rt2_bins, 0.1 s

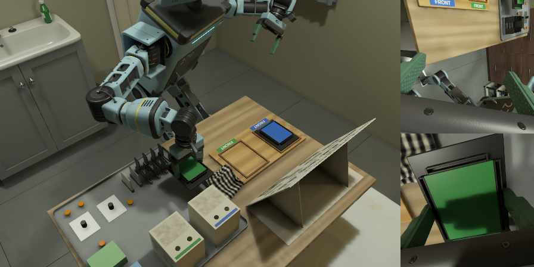R 457 -519 109, 1 -1 -100, -24 -97 1, 93. L 410 100 265, -1 -74 -68, -51 -58 63, 110. Base. Camera 971 -1123 1029, -43 58 -69, 82 57 -4

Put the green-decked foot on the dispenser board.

0 130 150 131 128 128 128 65 128 128 128 128 128 128 0 128 128 128
